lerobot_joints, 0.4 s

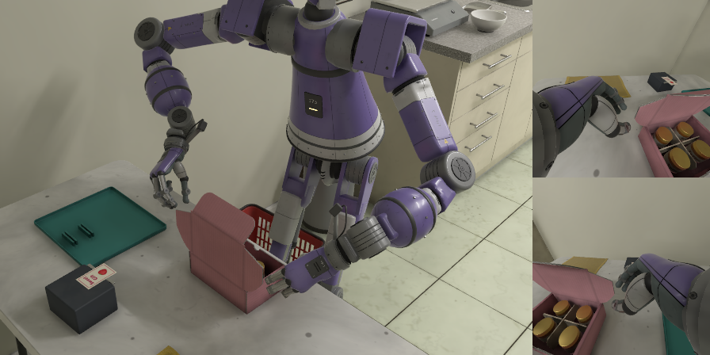R joints 50 76 -80 126 -23 -32 138, 396 -184 170, 25 59 -77, 96 -24 14, 25, tips 15 27 124, 23 67 125, 6 67 125, -10 40 66. L joints 37 44 -26 88 87 -49 3, 497 174 161, -13 -65 -75, -98 22 -2, 25, tips 15 -27 124, 23 -67 125, 6 -67 125, -10 -40 66. Torso joints 496. Base. Camera 1358 671 1054, -72 -44 -54, -54 84 2
{"right_j1.pos": 50.1, "right_j2.pos": 75.8, "right_j3.pos": -80.5, "right_j4.pos": 126.3, "right_j5.pos": -22.8, "right_j6.pos": -32.2, "right_j7.pos": 137.8, "right_grip.pos": 26, "right_thumb_x.pos": 15.3, "right_thumb_y.pos": 26.6, "right_thumb_z.pos": 124.0, "right_index_x.pos": 23.4, "right_index_y.pos": 66.8, "right_index_z.pos": 125.4, "right_middle_x.pos": 6.2, "right_middle_y.pos": 66.8, "right_middle_z.pos": 125.2, "right_ring_x.pos": -9.7, "right_ring_y.pos": 40.0, "right_ring_z.pos": 66.0, "left_j1.pos": 36.6, "left_j2.pos": 43.8, "left_j3.pos": -26.1, "left_j4.pos": 88.3, "left_j5.pos": 86.5, "left_j6.pos": -48.9, "left_j7.pos": 3.2, "left_grip.pos": 26, "left_thumb_x.pos": 15.1, "left_thumb_y.pos": -26.7, "left_thumb_z.pos": 124.0, "left_index_x.pos": 23.3, "left_index_y.pos": -66.8, "left_index_z.pos": 124.9, "left_middle_x.pos": 6.4, "left_middle_y.pos": -66.8, "left_middle_z.pos": 124.9, "left_ring_x.pos": -10.1, "left_ring_y.pos": -40.2, "left_ring_z.pos": 66.4, "t1.pos": 496.2, "forward.pos": 0.0, "left.pos": 0.0, "turn_left.pos": 0.0}

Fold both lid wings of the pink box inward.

{"right_j1.pos": 56.9, "right_j2.pos": 73.2, "right_j3.pos": -82.4, "right_j4.pos": 116.7, "right_j5.pos": -7.5, "right_j6.pos": -20.4, "right_j7.pos": 131.5, "right_grip.pos": 26, "right_thumb_x.pos": 14.8, "right_thumb_y.pos": 26.2, "right_thumb_z.pos": 124.0, "right_index_x.pos": 23.3, "right_index_y.pos": 66.5, "right_index_z.pos": 125.8, "right_middle_x.pos": 6.0, "right_middle_y.pos": 66.3, "right_middle_z.pos": 125.4, "right_ring_x.pos": -9.8, "right_ring_y.pos": 39.9, "right_ring_z.pos": 66.0, "left_j1.pos": 37.7, "left_j2.pos": 42.0, "left_j3.pos": -27.2, "left_j4.pos": 87.4, "left_j5.pos": 84.9, "left_j6.pos": -48.4, "left_j7.pos": 4.7, "left_grip.pos": 26, "left_thumb_x.pos": 15.2, "left_thumb_y.pos": -26.5, "left_thumb_z.pos": 124.0, "left_index_x.pos": 23.3, "left_index_y.pos": -67.0, "left_index_z.pos": 124.9, "left_middle_x.pos": 6.4, "left_middle_y.pos": -67.0, "left_middle_z.pos": 124.9, "left_ring_x.pos": -10.1, "left_ring_y.pos": -39.5, "left_ring_z.pos": 65.8, "t1.pos": 496.2, "forward.pos": -0.1, "left.pos": 0.2, "turn_left.pos": 0.0}
